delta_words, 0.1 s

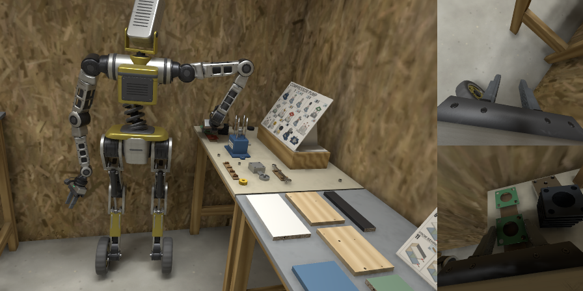R 10 622 1817, -21 64 74, 96 0 27, 59. L -705 1028 1525, -36 89 -28, -67 -4 74, 40. Base. Camera 1448, 4 36 93, 99 -11 0

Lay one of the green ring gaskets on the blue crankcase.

R up 7 tipaway 0 close 10 B500500500
